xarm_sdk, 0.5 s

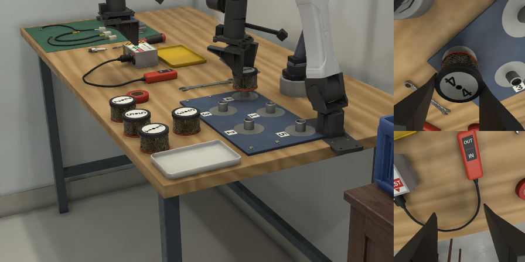R 400 -296 127, 1 2 -100, -4 100 2, 75. L 156 -1 81, 7 -7 -100, 71 71 0, 69. Camera 786 1589 626, -27 -88 -39, -95 31 -3
right.set_servo_cartesian([399.7, -296.2, 126.8, 178.9, 0.9, -177.9])
right.set_gripper_position(850)
left.set_servo_cartesian([156.1, -0.5, 81.2, 179.8, 5.7, 134.9])
left.set_gripper_position(781)

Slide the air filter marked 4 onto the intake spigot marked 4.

right.set_servo_cartesian([399.8, -296.2, 126.8, 178.9, 0.9, -177.9])
left.set_servo_cartesian([157.4, -2.9, 81.4, 180.1, 6.5, 135.0])
left.set_gripper_position(733)
